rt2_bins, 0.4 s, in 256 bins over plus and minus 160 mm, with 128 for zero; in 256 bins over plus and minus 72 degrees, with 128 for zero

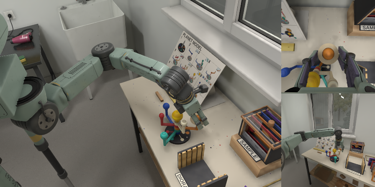R 779 -13 112, 38 7 -92, 19 -98 0, 60. Base. Camera 523 -578 801, 7 75 -66, 98 -19 -11

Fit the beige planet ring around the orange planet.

0 128 128 130 128 128 128 98 128 128 128
